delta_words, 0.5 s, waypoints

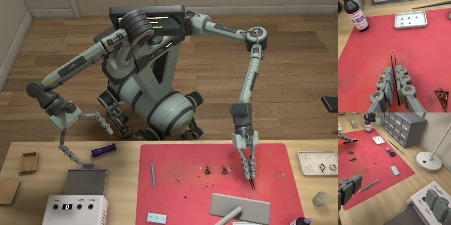R -237 770 386, 64 59 -50, -65 6 -76, 116. L 285 982 384, 17 69 -71, -97 0 -23, 7. Camera 1025, -1 83 56, 100 2 0

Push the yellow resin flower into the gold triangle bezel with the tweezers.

R right 0 L left 56 down 6 away 67 tipnear 4 cw 1 tipright 1 open 1
